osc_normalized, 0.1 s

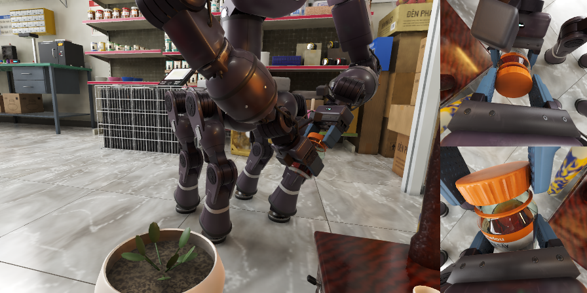R 435 -48 351, -1 72 -70, 100 1 0, 71. L 433 0 417, 0 -62 -79, -100 5 -4, 60. Camera 899 -592 536, -85 49 -20, 50 87 2

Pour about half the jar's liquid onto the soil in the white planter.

[0.000, 0.000, 0.000, 0.000, 0.000, 0.000, -0.15, 0.000, 0.006, 0.012, 0.000, 0.000, 0.000, 0.04]
